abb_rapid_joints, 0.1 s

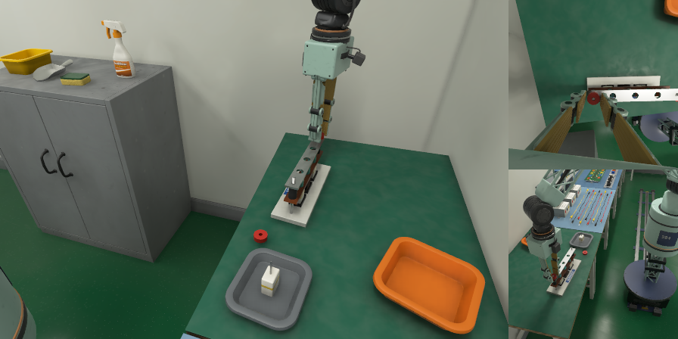R joints 42 50 83 0 47 64, 701 -598 137, 0 0 -100, -96 27 0, 39. Torso joints 148. Base. Camera -114 -667 543, 79 25 -56, 30 -95 0
MoveAbsJ [41.7,49.7,83.3,0.0,47.1,63.9], vmax, fine, tool0;
g_MoveTo 38.6;
Set_torso [148.4];
Set_base [0.0,0.0,0.0];

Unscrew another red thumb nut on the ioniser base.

MoveAbsJ [41.7,49.7,83.3,0.0,47.1,83.4], vmax, fine, tool0;
Set_base [-0.2,0.0,0.0];
